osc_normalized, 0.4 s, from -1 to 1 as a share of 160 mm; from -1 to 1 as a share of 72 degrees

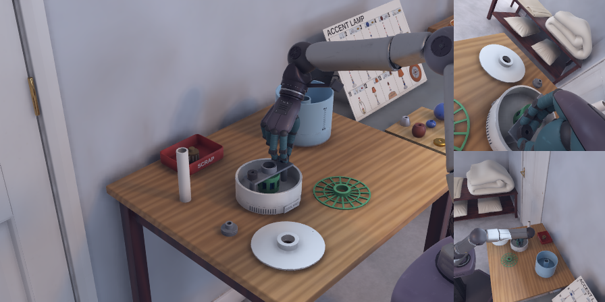R 546 10 98, 0 -1 -100, -23 97 -1, 16, tips 15 30 124, 24 61 125, 6 62 125, -9 40 60, -21 39 54. Base. Camera -273 967 867, 63 -59 -52, -69 -72 -2

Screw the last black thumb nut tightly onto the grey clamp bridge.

[0.006, 0.002, 0.000, -0.001, 0.001, -0.651, 0.97, 0.000, 0.007, -0.002, 0.000, 0.000, 0.000, 0.000, 0.000, 0.000, -0.006, 0.005, -0.007, -0.001, 0.003, -0.006, 0.000, 0.000, 0.000]
